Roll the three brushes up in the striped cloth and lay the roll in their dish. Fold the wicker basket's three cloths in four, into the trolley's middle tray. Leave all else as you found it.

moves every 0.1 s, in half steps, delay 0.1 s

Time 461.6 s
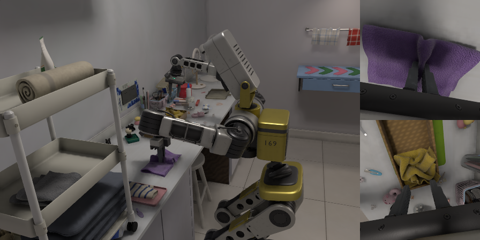C523 R486648701486599506408485537040e558608667 L472685567500600500542500591009e473607498

L499452499499500499500
L499452499
L499450499
L497452497e511474491
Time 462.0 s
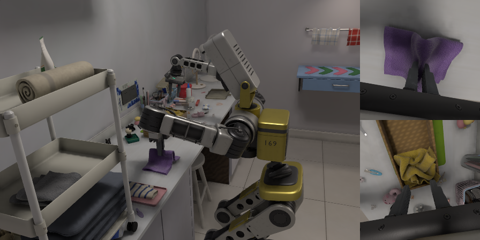C523 R486648701486599506408485537040e557608667 L472674567500600500542500591009e474604496

L496452496
L494452494
L494452494
L493452493
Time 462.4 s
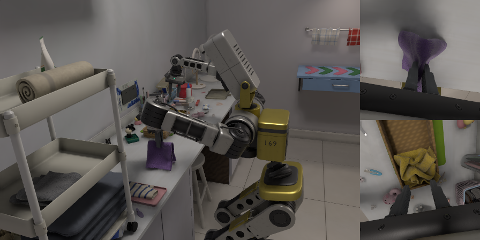C523 R486648700486599506408485537040e557608667 L471664566500600500542500591009e476599495

L491454492
L491454492
L491454492
L490456490500500500500e510482493
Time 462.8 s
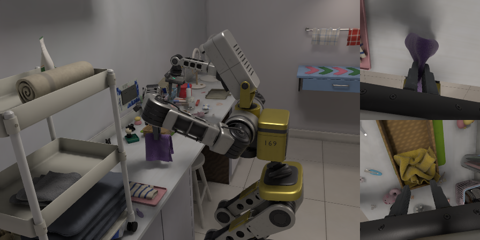C523 R486648700486599506408485537040e557608667 L469653564500600500542500591009e478596493

L493464493e510484496
L494474494e506490497
L496486499
hold
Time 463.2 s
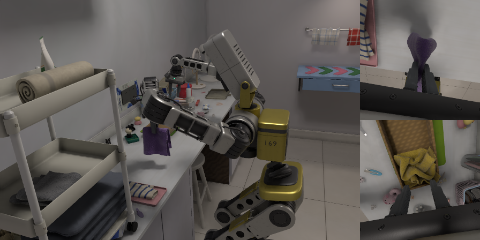C523 R486648700486599506408485537040e558608667 L467645562500600500542500591009e480593492

hold
hold
hold
hold
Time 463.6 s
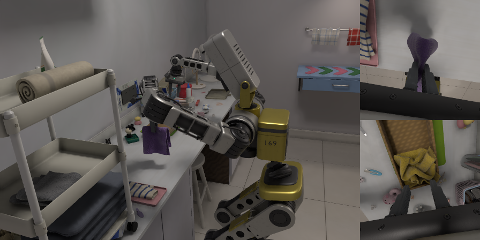C523 R486648700486599506408485537040e558608668 L467644562500600500542500591009e480592492

hold
hold
hold
hold
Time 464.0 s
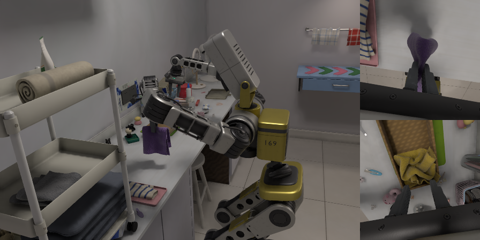C523 R486648700486599506408485537040e558608668 L467644562500600500542500591009e480592492

hold
hold
hold
hold
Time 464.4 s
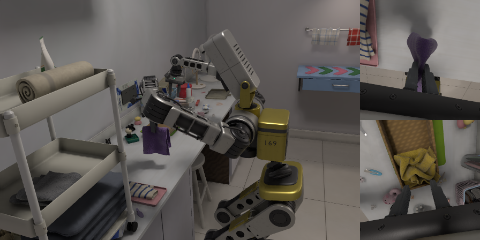C523 R486648700486599506408485537040e558608668 L467644562500600500542500591009e480593492

hold
hold
hold
hold
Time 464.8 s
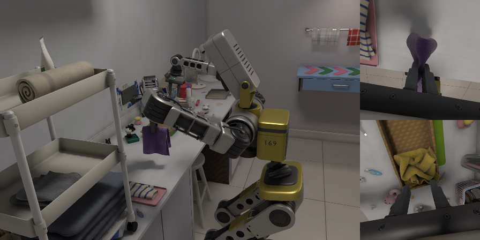C523 R486648700486599506408485537040e558608668 L467644562500600500542500591009e480593492

hold
L494490492497500500500
L488480483494500503500
L482468475490498504500
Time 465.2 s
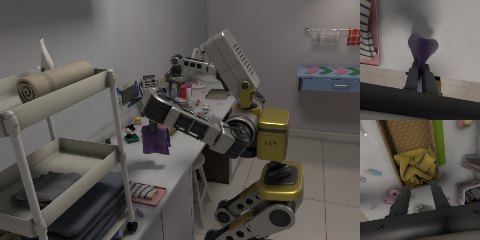C523 R486648701486599506408485537040e558608668 L466643561500600498542501591009e480592492

L478460468486498506500
L477458464485498507500
L477456464485498507500
L475456465485498507500
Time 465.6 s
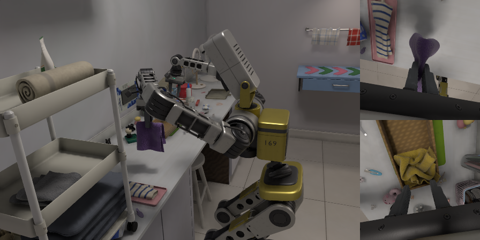C523 R486648700486599506408485537040e558608668 L462634554496599489540512591009e482589491

L475456465485498507500e517476505
L475456465485498507500e527466506
L475456465485498507500e533460509
L475456465485498507500e531464511
